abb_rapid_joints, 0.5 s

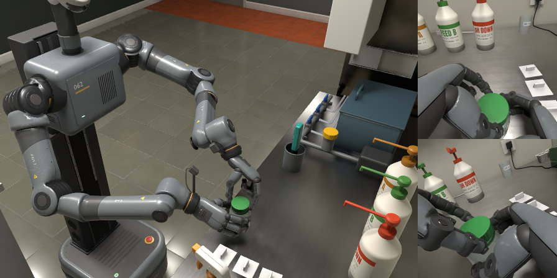R joints 30 26 -21 82 -150 34 -105, 714 -42 48, 40 76 -51, 89 -47 1, 56, tips 17 11 124, 27 83 125, 6 83 124, -15 79 121. L joints 63 32 -63 84 38 -58 97, 715 -31 89, 10 -50 -86, -96 -29 5, 31, tips 17 -12 124, 26 -76 125, 6 -44 68, -13 -40 60. Torso joints 672. Camera 1034 -713 883, -43 67 -60, 84 54 0
T_ROB_R: MoveAbsJ [29.5,26.5,-21.3,81.8,-149.8,33.7,-104.6], vmax, fine, tool0;
T_ROB_R: g_MoveTo 55.5;
T_ROB_R: Set_thumb [16.7,11.1,123.6];
T_ROB_R: Set_index [26.9,83.2,124.7];
T_ROB_R: Set_middle [5.6,83.1,124.4];
T_ROB_R: Set_ring [-15.5,79.0,120.7];
T_ROB_L: MoveAbsJ [63.3,32.5,-62.5,83.8,38.2,-58.4,96.8], vmax, fine, tool0;
T_ROB_L: g_MoveTo 31.4;
T_ROB_L: Set_thumb [16.9,-12.2,123.7];
T_ROB_L: Set_index [26.2,-76.1,124.9];
T_ROB_L: Set_middle [5.6,-44.1,67.8];
T_ROB_L: Set_ring [-13.2,-40.2,59.8];
Set_torso [671.8];

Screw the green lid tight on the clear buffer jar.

T_ROB_R: MoveAbsJ [29.7,26.5,-21.3,81.6,-149.5,33.6,-104.7], vmax, fine, tool0;
T_ROB_R: g_MoveTo 40.9;
T_ROB_R: Set_thumb [19.8,45.3,115.9];
T_ROB_R: Set_index [25.0,63.8,121.7];
T_ROB_R: Set_middle [5.6,70.6,121.8];
T_ROB_R: Set_ring [-15.6,75.9,120.0];
T_ROB_L: MoveAbsJ [69.3,31.0,-58.6,67.0,81.0,-49.1,34.9], vmax, fine, tool0;
T_ROB_L: g_MoveTo 16.4;
T_ROB_L: Set_thumb [18.1,-30.2,120.7];
T_ROB_L: Set_index [25.2,-58.1,120.9];
T_ROB_L: Set_middle [5.6,-44.1,63.1];
T_ROB_L: Set_ring [-13.2,-41.1,57.8];
